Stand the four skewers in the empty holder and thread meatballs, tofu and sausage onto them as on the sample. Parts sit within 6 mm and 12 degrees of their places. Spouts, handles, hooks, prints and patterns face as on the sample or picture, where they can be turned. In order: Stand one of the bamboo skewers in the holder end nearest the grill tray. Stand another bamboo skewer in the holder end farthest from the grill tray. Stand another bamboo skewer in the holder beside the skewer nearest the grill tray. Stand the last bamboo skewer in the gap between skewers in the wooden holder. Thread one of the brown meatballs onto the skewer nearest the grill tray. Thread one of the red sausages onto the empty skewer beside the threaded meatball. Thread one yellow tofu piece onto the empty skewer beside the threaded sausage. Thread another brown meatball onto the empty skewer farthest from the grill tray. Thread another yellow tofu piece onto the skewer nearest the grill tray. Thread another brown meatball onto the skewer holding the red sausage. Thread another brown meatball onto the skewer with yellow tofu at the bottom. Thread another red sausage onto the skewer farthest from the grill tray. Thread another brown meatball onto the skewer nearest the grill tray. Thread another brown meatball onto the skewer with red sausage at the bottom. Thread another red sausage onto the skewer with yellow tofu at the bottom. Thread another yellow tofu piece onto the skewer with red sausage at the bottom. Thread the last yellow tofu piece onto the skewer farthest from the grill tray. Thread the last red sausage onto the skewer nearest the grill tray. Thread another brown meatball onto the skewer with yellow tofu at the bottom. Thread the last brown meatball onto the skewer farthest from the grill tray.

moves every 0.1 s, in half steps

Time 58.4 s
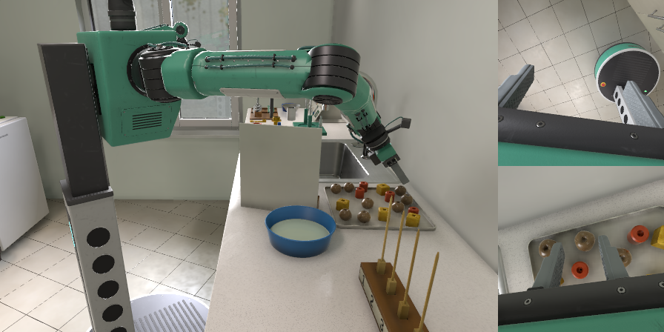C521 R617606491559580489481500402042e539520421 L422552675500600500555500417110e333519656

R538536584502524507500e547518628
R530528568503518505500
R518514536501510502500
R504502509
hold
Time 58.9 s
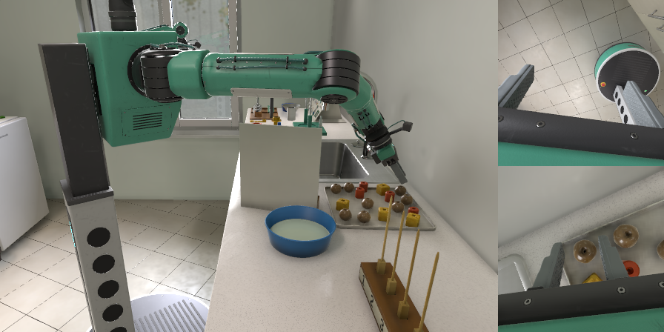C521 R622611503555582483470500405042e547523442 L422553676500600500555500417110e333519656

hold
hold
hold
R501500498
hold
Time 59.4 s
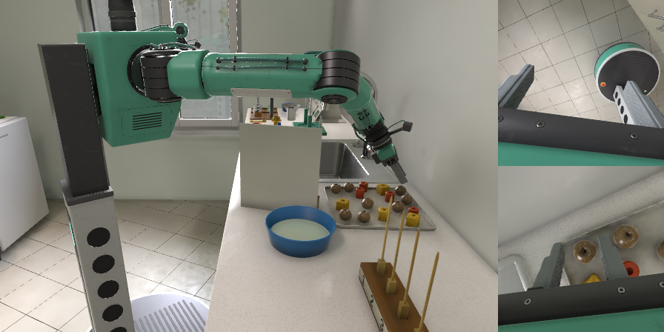C521 R622611503555582483470500404042e547523442 L422553676500600500555500417110e333519656

R501498498
hold
hold
hold
R499526498500500500497
R501552498500500500496
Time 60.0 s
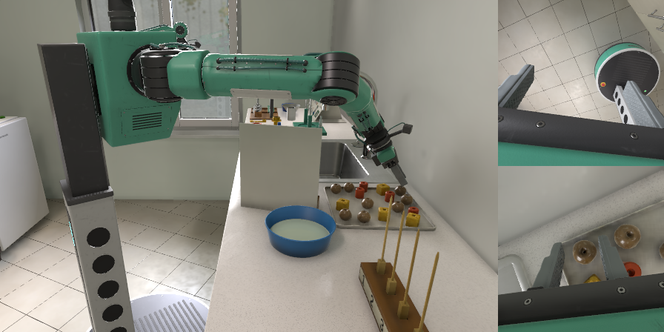C521 R623615503555582483470500404038e547524442 L422552675500600500555500417110e333519656

R501556498
R501540498500500500497
R499522498
R497508497500500500497
hold
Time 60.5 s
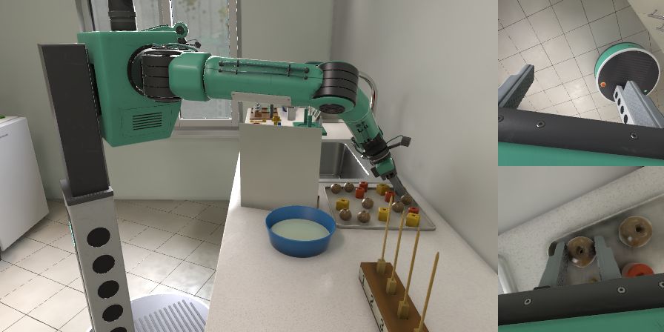C521 R623623503555582483470500404032e547530445 L422552675500600500555500417110e333519656

hold
R498498499500500500497
hold
hold
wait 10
R499494498
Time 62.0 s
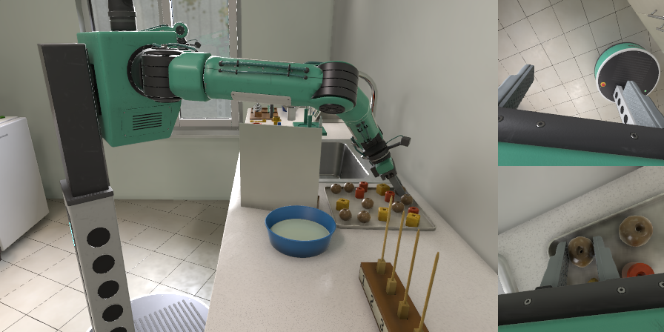C521 R623623503554582483470500404030e547530445 L422552675500600500555500417110e333519656

R499486498502498501500
R498462499
R497436497e499466487
R490410483500498500500
R478398465500496500500
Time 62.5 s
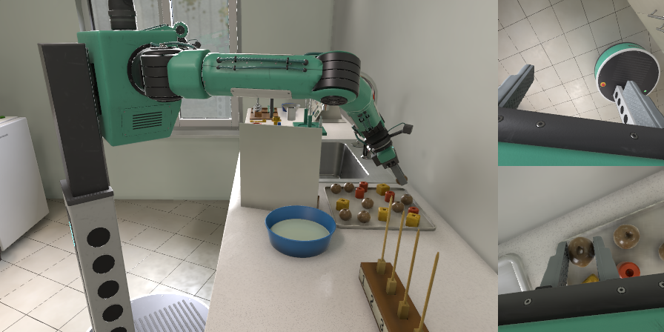C521 R622610502555582484472500404030e546523440 L422552676500600500555500417110e333519656

R462406440500494500500
R451420421500492500500
R445430409500490500500e449478387
R444436407500490500500e440486389
R442442406500492500500
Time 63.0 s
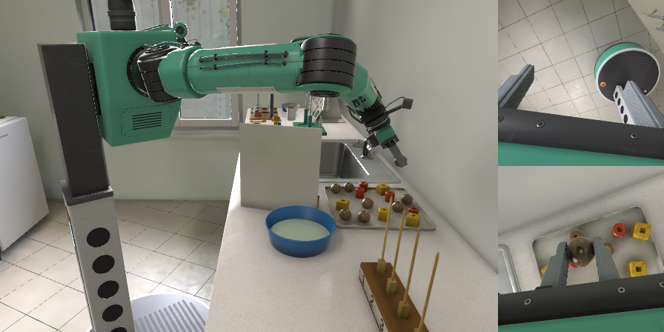C521 R610589482556582489479501402030e534515411 L422552675500600500555500417110e333519656

R441446402500492500500
R440452399498492501500
R440458397498492501500
R439462395500492500500
R441466395500494500500
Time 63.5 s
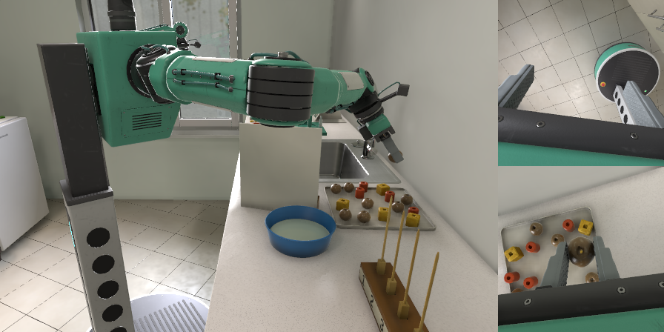C521 R594576456557582493487500401030e509524384 L422552675500600500555500417110e333519656

R439470393500494500500e388562431
R439472395500494500500e388568446
R439474395500494500500e384568455
R439476393500494500500e386562468 L498498499
R437482393499494502500e388556477
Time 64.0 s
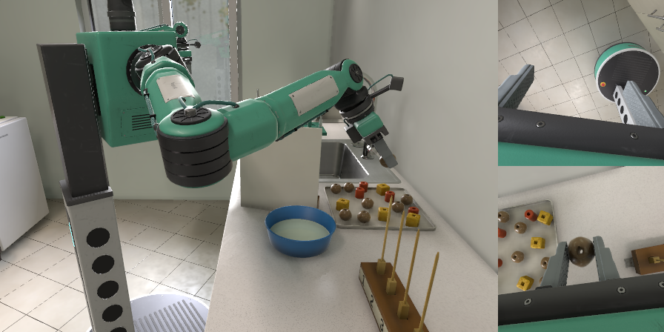C521 R578569428557582497493501400030e477541369 L422552675500600500555500417110e333519656

R437486393e389548483
R437490393498496499500e390540492
R437494393e391534496
R446496407500498500500e411526501
R457498427e434520505
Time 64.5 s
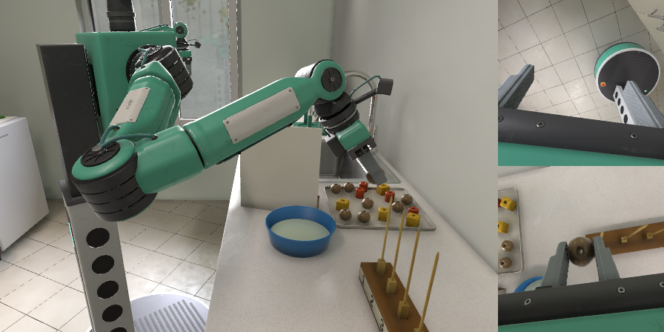C521 R561567401557582499497501400030e449552368 L422552675500600500555500417110e333519656

R476498458e466510503
hold
R499500498
hold
hold
